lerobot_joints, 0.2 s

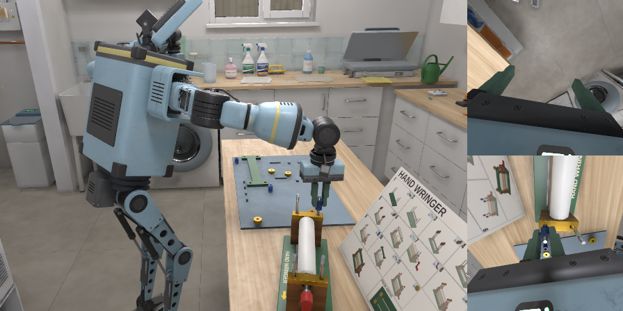R joints 92 117 -90 74 -80 79 84, 112 -796 162, -1 -1 -100, -79 61 0, 17. L joints 122 63 -79 117 -72 108 -122, 388 304 335, 0 0 -100, 0 100 0, 110. Torso joints 470. Base. Camera -684 -1320 689, 62 69 -38, 74 -67 -1
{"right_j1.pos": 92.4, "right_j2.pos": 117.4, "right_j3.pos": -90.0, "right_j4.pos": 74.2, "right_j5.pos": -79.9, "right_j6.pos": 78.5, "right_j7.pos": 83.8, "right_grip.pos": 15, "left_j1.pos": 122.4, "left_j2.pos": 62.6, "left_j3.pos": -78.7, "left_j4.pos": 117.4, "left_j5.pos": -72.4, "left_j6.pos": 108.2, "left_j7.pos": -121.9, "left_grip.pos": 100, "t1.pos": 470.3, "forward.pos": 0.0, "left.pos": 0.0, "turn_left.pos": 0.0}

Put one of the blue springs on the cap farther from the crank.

{"right_j1.pos": 92.8, "right_j2.pos": 116.9, "right_j3.pos": -93.1, "right_j4.pos": 74.1, "right_j5.pos": -79.3, "right_j6.pos": 75.6, "right_j7.pos": 83.7, "right_grip.pos": 0, "left_j1.pos": 122.4, "left_j2.pos": 62.7, "left_j3.pos": -78.7, "left_j4.pos": 117.4, "left_j5.pos": -72.4, "left_j6.pos": 108.2, "left_j7.pos": -121.9, "left_grip.pos": 100, "t1.pos": 470.3, "forward.pos": 0.0, "left.pos": -0.1, "turn_left.pos": 0.0}
